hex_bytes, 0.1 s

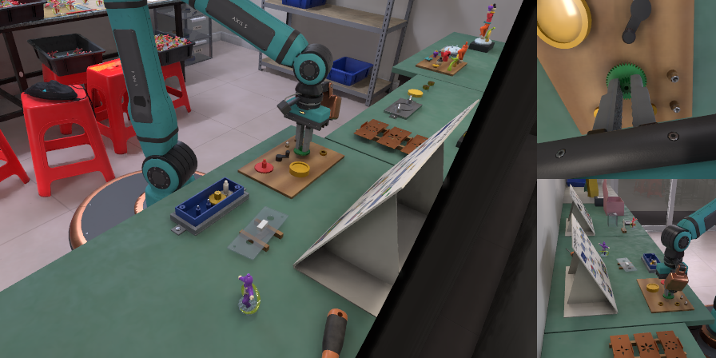R 127 533 937, 0 100 0, -79 0 61, 12. Camera 570, 4 57 82, 100 -6 0

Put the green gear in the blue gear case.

875806747800800800FF7
